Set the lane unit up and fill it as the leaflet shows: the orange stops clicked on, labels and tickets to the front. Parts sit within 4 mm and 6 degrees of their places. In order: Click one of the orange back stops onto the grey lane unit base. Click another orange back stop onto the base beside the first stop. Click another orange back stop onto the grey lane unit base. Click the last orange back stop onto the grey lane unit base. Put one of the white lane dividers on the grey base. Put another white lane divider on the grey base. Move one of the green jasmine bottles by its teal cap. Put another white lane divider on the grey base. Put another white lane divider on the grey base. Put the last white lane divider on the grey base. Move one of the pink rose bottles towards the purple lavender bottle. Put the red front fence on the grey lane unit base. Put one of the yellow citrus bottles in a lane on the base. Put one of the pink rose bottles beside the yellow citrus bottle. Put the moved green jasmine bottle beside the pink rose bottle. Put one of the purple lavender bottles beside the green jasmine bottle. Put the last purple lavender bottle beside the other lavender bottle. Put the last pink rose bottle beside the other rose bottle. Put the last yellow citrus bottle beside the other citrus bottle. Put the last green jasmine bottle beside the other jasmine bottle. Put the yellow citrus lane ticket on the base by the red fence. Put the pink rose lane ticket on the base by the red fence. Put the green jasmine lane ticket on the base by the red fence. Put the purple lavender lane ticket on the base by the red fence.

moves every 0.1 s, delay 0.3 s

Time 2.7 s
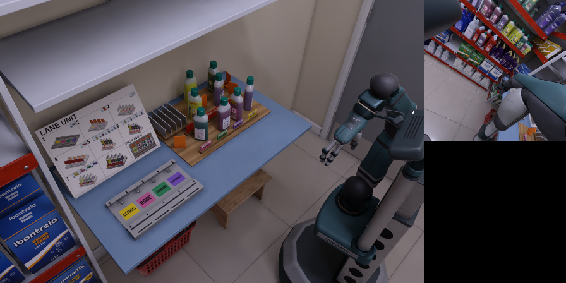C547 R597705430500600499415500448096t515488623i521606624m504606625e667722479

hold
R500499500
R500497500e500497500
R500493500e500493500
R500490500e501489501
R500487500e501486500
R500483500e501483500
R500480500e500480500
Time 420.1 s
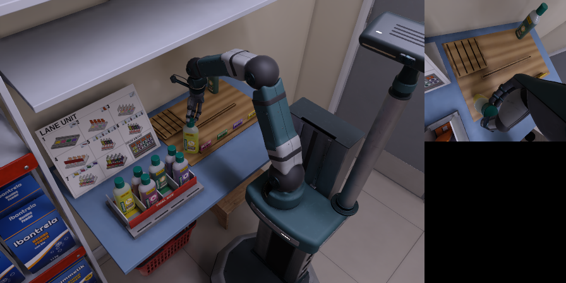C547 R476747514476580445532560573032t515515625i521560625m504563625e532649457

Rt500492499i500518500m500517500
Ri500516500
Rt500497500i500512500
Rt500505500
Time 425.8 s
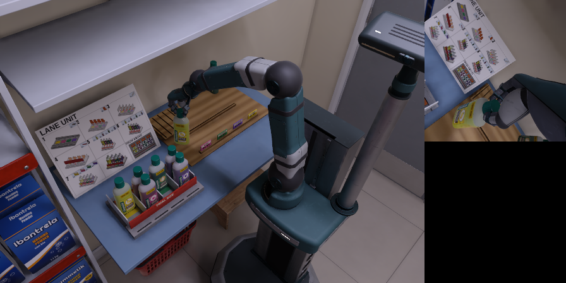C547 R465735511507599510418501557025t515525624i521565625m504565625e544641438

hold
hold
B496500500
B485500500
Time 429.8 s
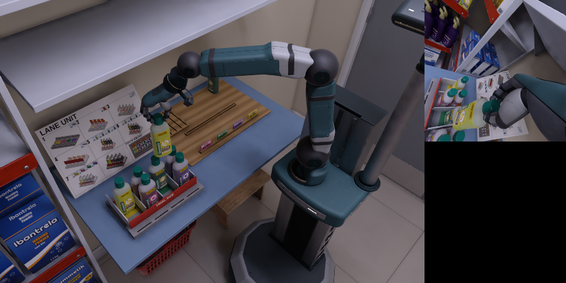C547 R451695457499599511400500493025t515525624i521565626m504565626e570640451

R465512450499492501500
R472527456499493501500
R480541463499494501500
R488549475
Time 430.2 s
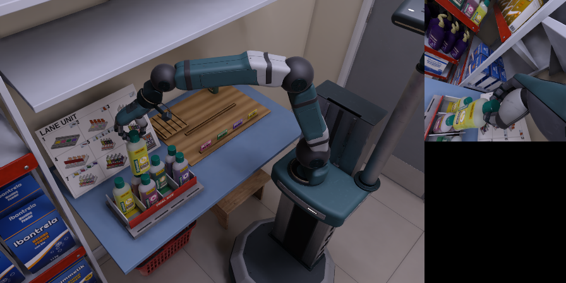C547 R435696437498599510402500479025t515525624i521565626m504565626e554644448

R494550485499498501500
R498545492
R499537496500499500500
R500526498
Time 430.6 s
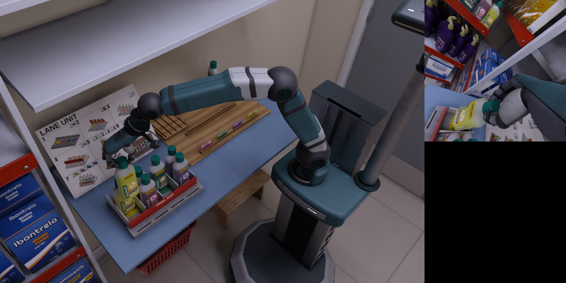C547 R427713424496599509404499473025t515525624i521565626m504565626e543649444

R500518499
R501509500
hold
hold
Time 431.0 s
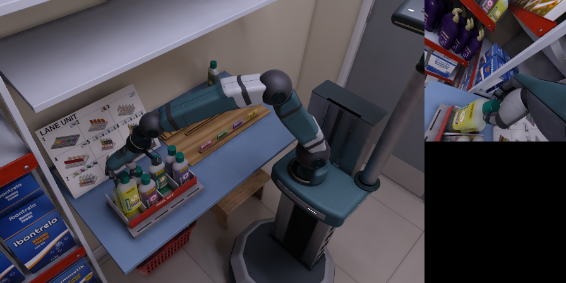C547 R427727423496599509404499472025t515525624i521565626m504565626e540651443

hold
hold
hold
hold
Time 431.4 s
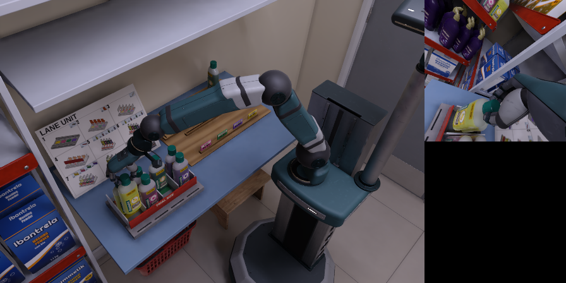C547 R427729423496599509404499472025t515525624i521565626m504565626e539651443

hold
hold
R500501500
R500503500
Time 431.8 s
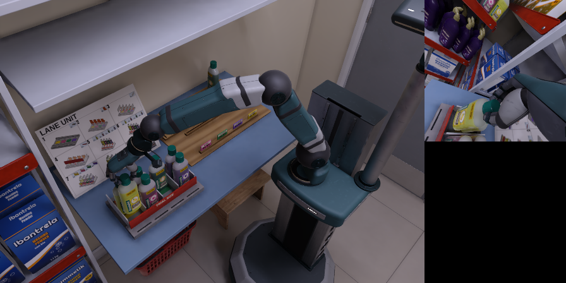C547 R427729423496599509404499472025t515525624i521565626m504565626e539651443

R499504501501499501500
R499505501
R500509501
R501514501
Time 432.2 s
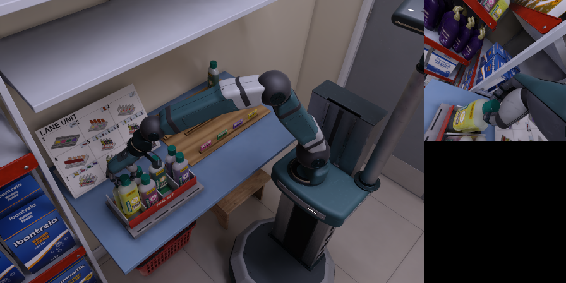C547 R427730423496599509404499472025t515525624i521565626m504565626e539652443

R500519501
R498522502
R497524503500501500500
R497522503
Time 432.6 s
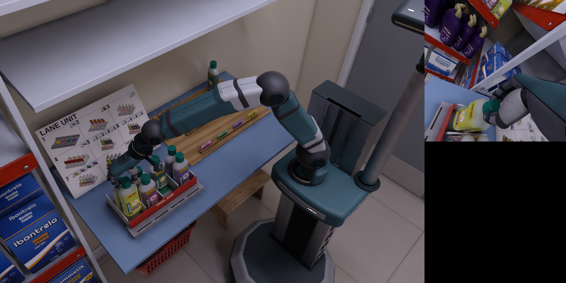C547 R426735423495599510404498471025t515525624i521565626m504565626e538652443

R498517502
R500511501
R501506500
hold
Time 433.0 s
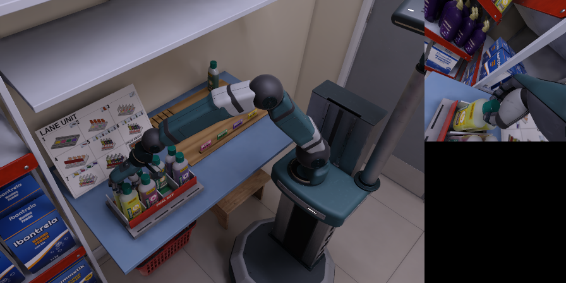C547 R425744424495599510404498472025t515525624i521565626m504565626e534655442

R500499500
hold
hold
hold
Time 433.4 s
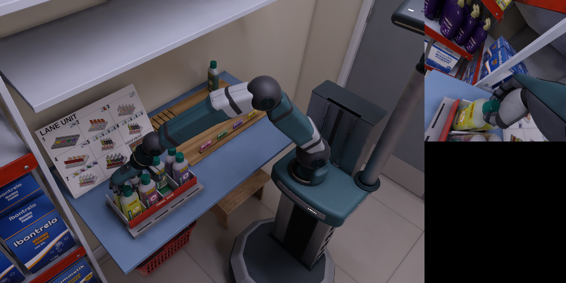C547 R425747424495599510404498472025t515525624i521565626m504565626e533656442

hold
R500500500t501508498i500494498m500497499
R500501500t499500500i500499500m500499500
Rt500498500i500502500m500502500
Rt500496500i500504500m500505500
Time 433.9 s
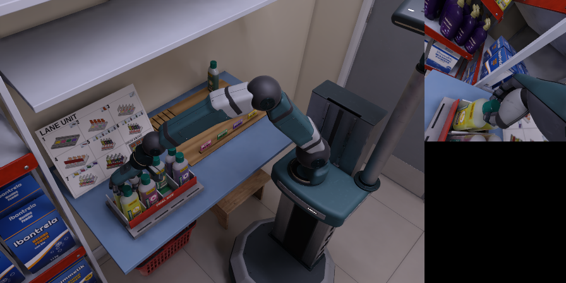C547 R425747424495599510404498472025t515525624i521565626m504565626e533656442

Rt500491500i500512500m500513500
R501498500t500491499i500514499m500513499
R501487501t500495500i500510500m500508500
R502476505499502500500i500503500
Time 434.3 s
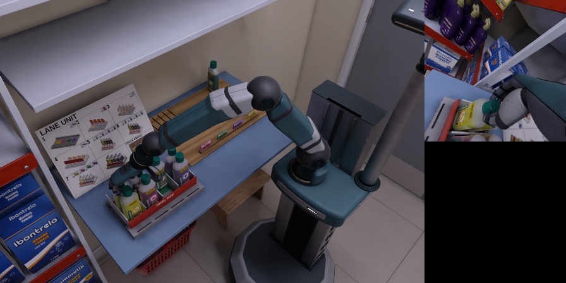C547 R425747424495599510404498472030t515523624i521567626m504567626e533656442

R508475524497508501500i500499500m500499500
R516481546495515502500i500498500
R521488560493519502500
R521490562493520503500i500499500
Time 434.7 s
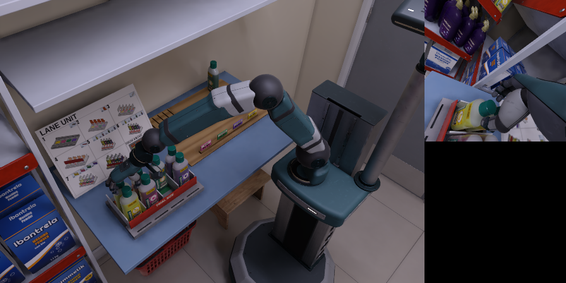C547 R426742425495599510404498473049t515515624i521580626m504579626e535654443

R521492563493521503500
R522493564493521503500
R522494565493521504500
R522494565493522505500
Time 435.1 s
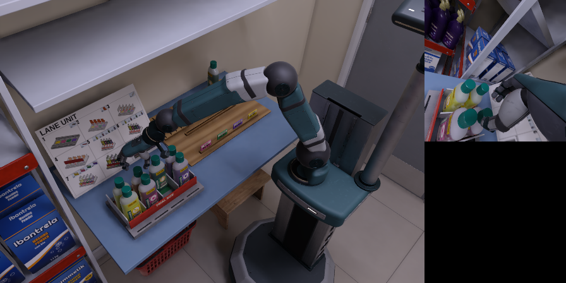C547 R433736446493600502400493497048t515515624i521578625m504578625e545648449

R522495566493522505500
R522495566493522505500
R521496567493523506500
R522498567493523507500
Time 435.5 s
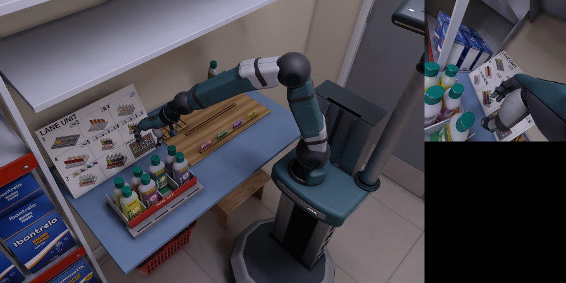C547 R442733470486599494405488528047t515515624i521578625m504578625e554644455

R522500566494522507500
R523501566494522506500
R524502566494521506500
R525503565495521506500
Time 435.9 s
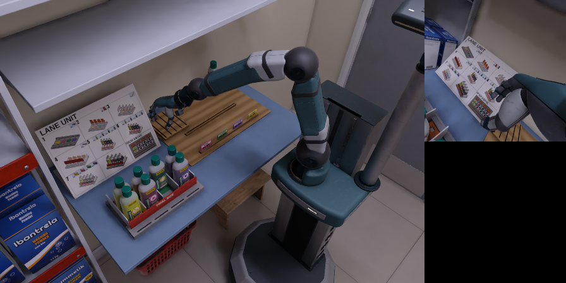C547 R450731496475596490420485558047t515515624i521578625m504578625e559643459

R526503564495520506500
R527503564495519506500
R528503564496519505500
R528503563496518505500
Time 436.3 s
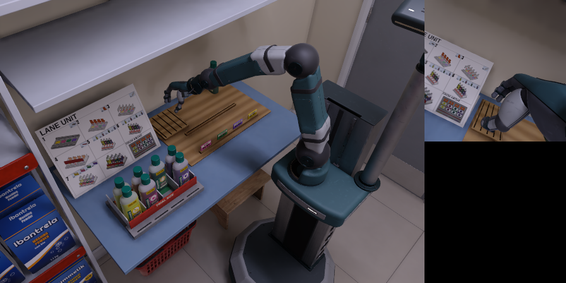C547 R459732521464593491442485580047t515515624i521578625m504578625e561643464

R529503563496518505500
R529503562496518506500
R529503562497517506500
R529503562497516506500
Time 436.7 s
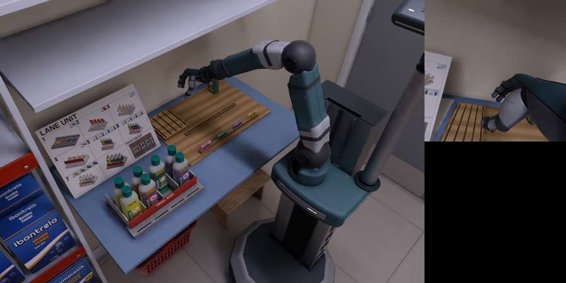C547 R469733546455589495467488594047t515515624i521578625m504578625e560645471

R530503562497516505500
R530503562497516506500
R530504561498515506500
R530505560498515506500
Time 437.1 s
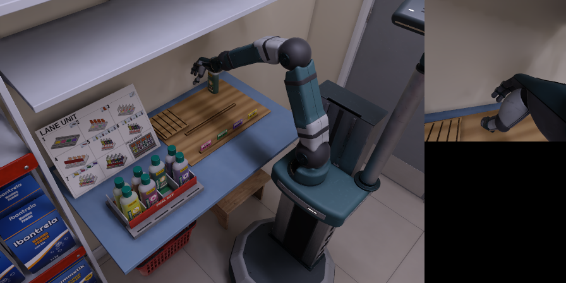C547 R479734571447585502492492599047t515515624i521578625m504578625e559649481

R529505558498514506500
R526505553498512505500
R521506541499509504500
R514505528500506503500
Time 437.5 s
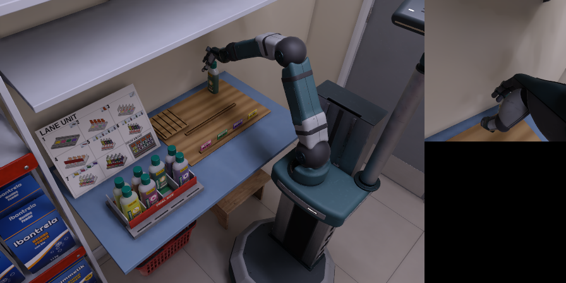C547 R491735595442580511514497599047t515515624i521578625m504578625e559655493

R508503514
R504501505500501500500
hold
hold
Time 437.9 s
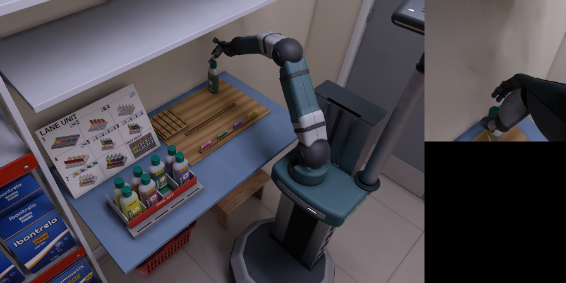C547 R499737613439577517527500596047t515515624i521578625m504578625e559661502

hold
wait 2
R500509500t500505500i500495500m500495500
R500519500
R500524501t500505500i500495500m500495500
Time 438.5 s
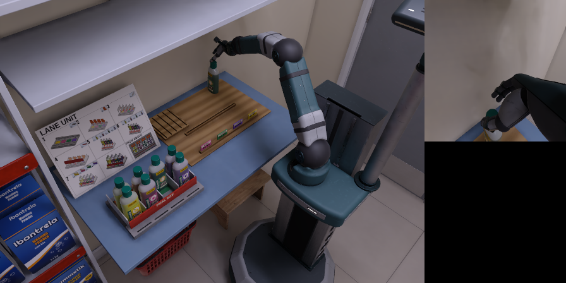C547 R500737614439577518528500596047t515515624i521578625m504578625e559662503

R500521501t500504500i500495500m500495500
R500513500t500504500i500495500m500495500
R500505499t500504500i500495500m500495500
Rt500504500i500495500m500495500
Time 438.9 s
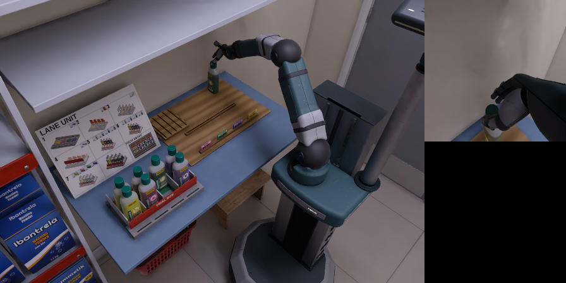C547 R500743614439577518528500596038t515520624i521573625m504573625e558664505

Rt500505500i500495500m500495500
Rt499500500i500495500m500500499
Rt500504499i500498499m500498499
R500500500t501511497i500495498m500497498
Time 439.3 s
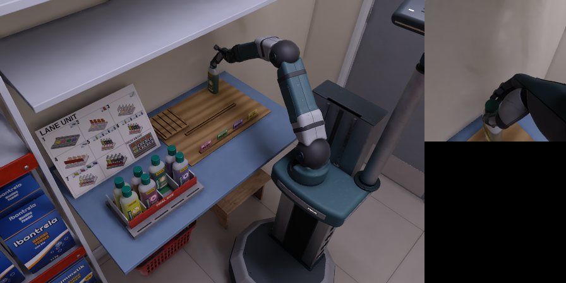C547 R500747614439577518528500596029t515524625i521567625m504568626e558665506

Rt501518495i500491497m500494498
Rt501518495i499490497
R500498500i499489497m500493498
R500489500t501516496
R499479498
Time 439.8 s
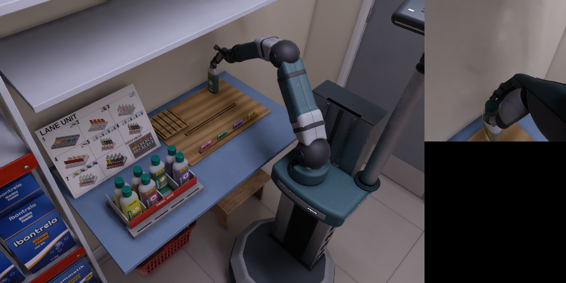C547 R500747614439577517528500596025t515526624i522565625m504567625e558665506

R494478485500498501500
R488483470500496500500
R482489456500494500500
R478490449500493500500
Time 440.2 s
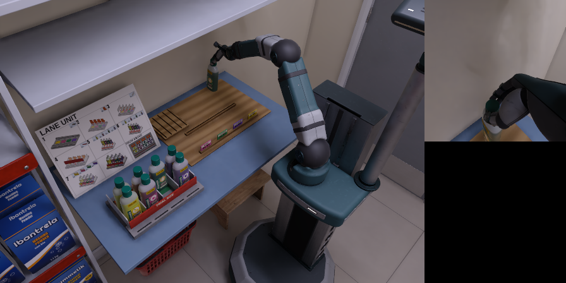C547 R499742614439577517528500596025t515526624i521565625m504567625e558664505

R476492445500492500500
R475493445500492500500
R475494445499491500500
R474494445499491500500
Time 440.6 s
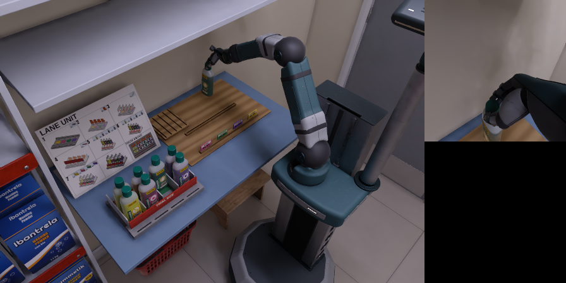C547 R492737595437577513519500598025t515526624i521565625m504566625e559656495

R473494444500490500500
R473495444500490500500
R473495445499490500500
R472496445499490500500
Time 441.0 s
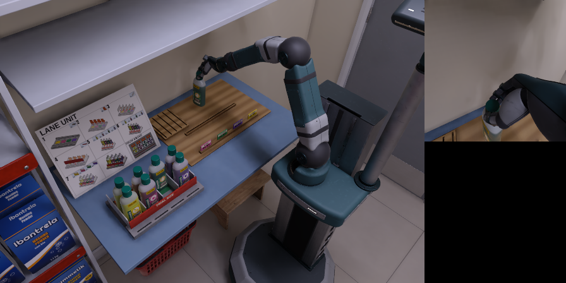C547 R482735573436577505507500600025t515526624i521565625m504566625e560649483

R470497445500489500500
R470498446500488500500
R468498446500488500500
R468499447499488500500t503517496m501494498
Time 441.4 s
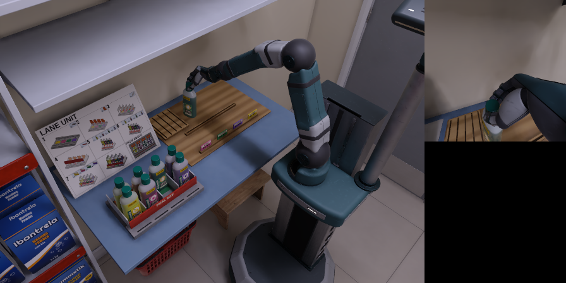C547 R472734551436577495493500600025t515526624i521565625m504566625e561646474

R469500449499489500500
R471500453499490500500
R476499459500491501500
R481498466500492501500
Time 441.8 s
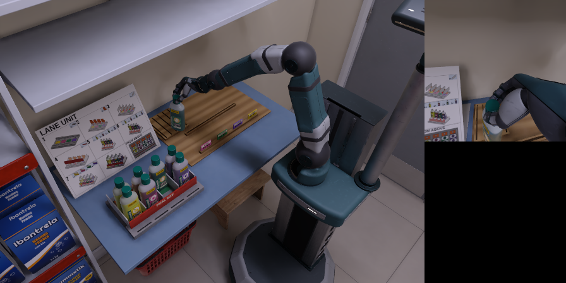C547 R460734529438577485477500597025t515526624i521565625m504566625e560644468

R489498479
hold
R499499498
R500499499
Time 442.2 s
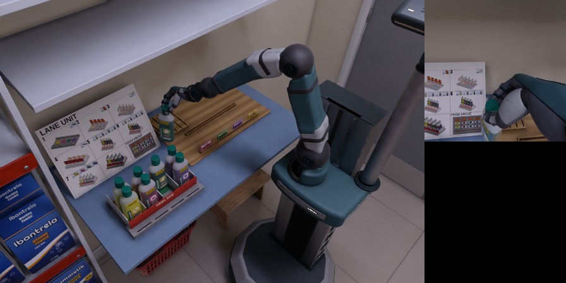C547 R451734514440577478465500594025t515526624i521565625m504566625e557644464

hold
hold
hold
hold
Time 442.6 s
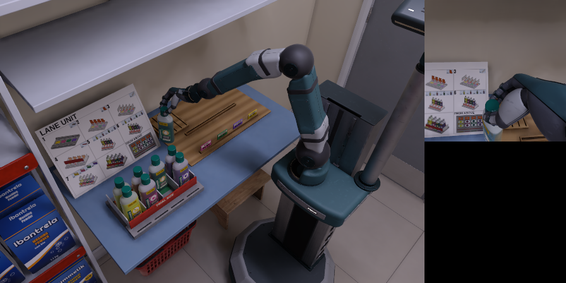C547 R450733513440577477465500594025t516526624i521565625m504566625e557644464

hold
hold
hold
hold
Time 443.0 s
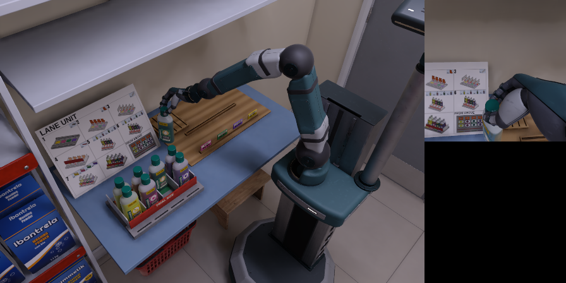C547 R450733513440577477465500594025t516526624i521565625m504566625e557644464

hold
hold
B498500500
B491500500
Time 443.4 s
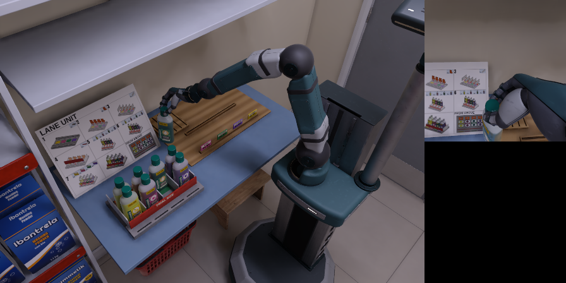C547 R450733513440577477465500594025t516526624i521565625m504566625e557644464

B481500500
B471500500
B462500500
B453500500
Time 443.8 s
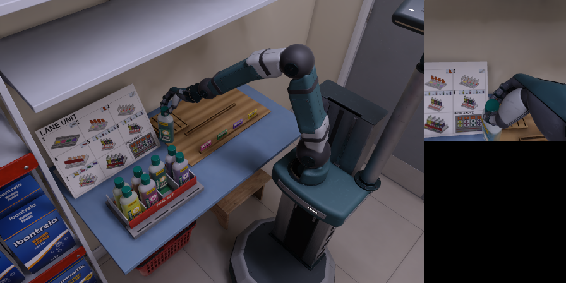C547 R451734514440577477465500594025t516526624i521565625m504566625e558644465

B446500500
B440500499
B435500499
B430500499
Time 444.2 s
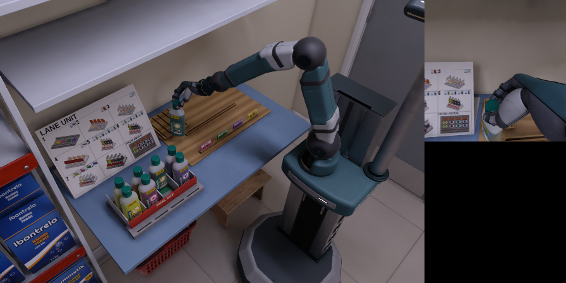C547 R464734525440577477465500594025t516526624i521565625m504566625e569644475

B428500500
B427500500
B428500500
B429500500
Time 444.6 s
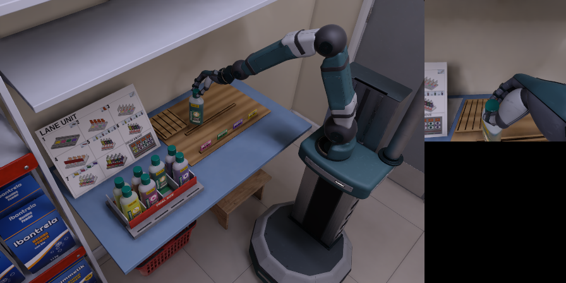C547 R484733544440577477465500594025t516526624i521565625m504566625e588644493

B431500500
B436500500
B442500499
B449500499
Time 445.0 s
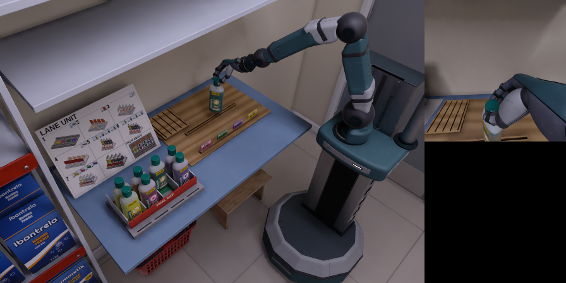C547 R506733565440577477465500594025t516526624i521565625m504566625e610644513

B456500500
B464500500
B473500500
B483500500
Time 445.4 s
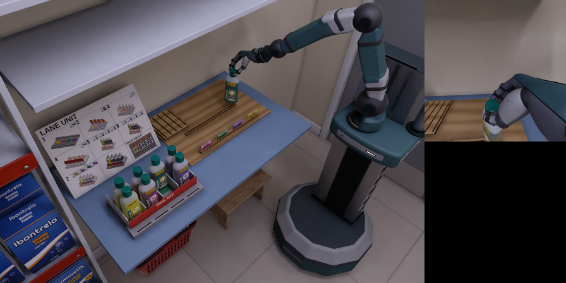C547 R523733581440577477465500594025t516526624i521565625m504566625e628644530

hold
Rt501517495
hold
hold
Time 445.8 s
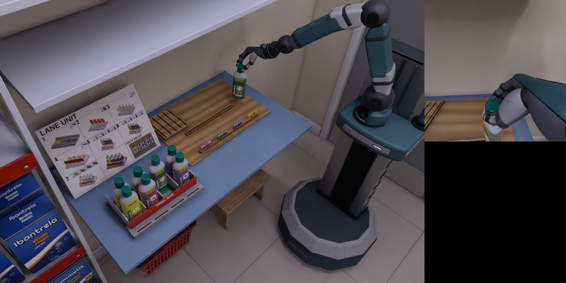C547 R531733588440577477465500594025t516526624i521565625m504566625e637644538

hold
hold
hold
R500498499
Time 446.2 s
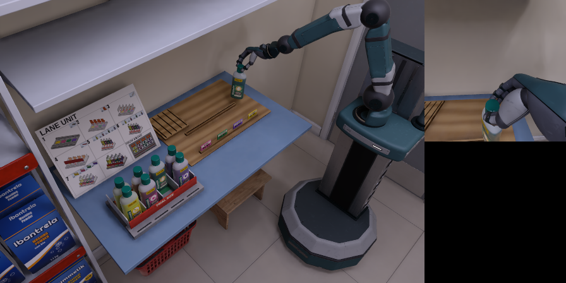C547 R530733587440577477465500594025t515526624i521565625m504566625e637644538

R498494493500498499500
R496491484501496499500
R495498473501493498500
R496508466501492498500
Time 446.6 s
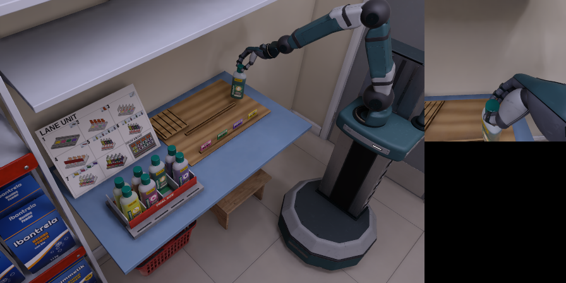C547 R530733587440577477465500594025t515526624i521565625m504567625e637644538

R496514468500493498500
R497515474500494498500
R499514484500496499500
R499511491
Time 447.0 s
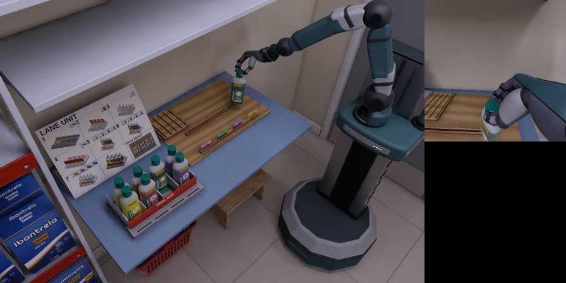C547 R529734576445579473456500590025t515526624i521565625m504567625e638644536

R500505496500499500500
R500501498
hold
hold
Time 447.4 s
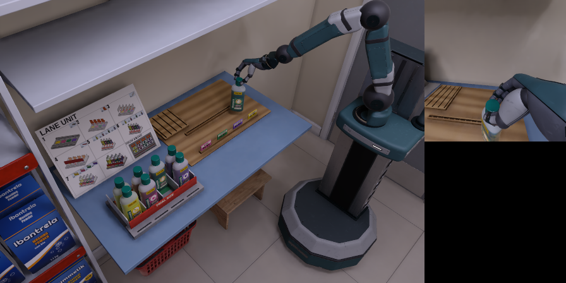C547 R528740570447580471452500588025t515526624i521565625m504567625e636644535

hold
hold
hold
R501507500
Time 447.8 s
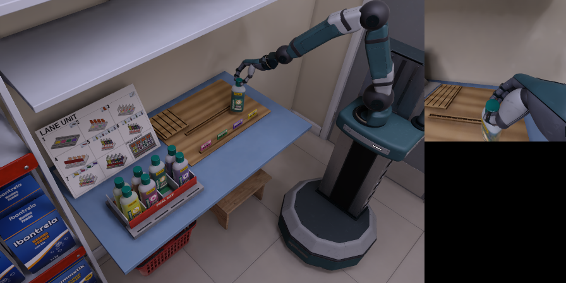C547 R528740570447580471452500588025t515526624i521565625m504567625e636644535

R501514500501499499500
R500517500
R500513500
R501507500
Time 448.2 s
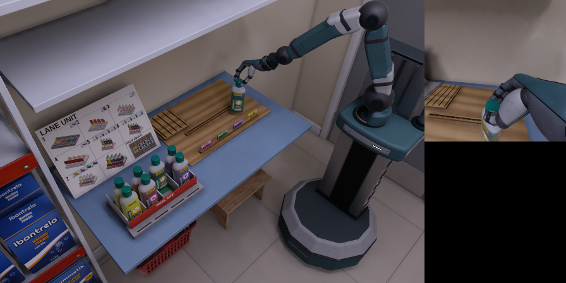C547 R528742570447580471452500588025t515526624i521565625m504567625e635645535

hold
hold
hold
hold
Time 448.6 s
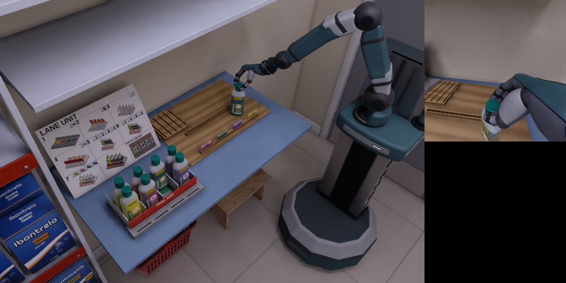C547 R528746570448580471451500587025t515526624i521565625m504567625e632646537

Rt503517496
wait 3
R500500500t501509498i500495498m500497499
R500501500t499500500i500499500m500499500
Rt500498500i500502500m500502500
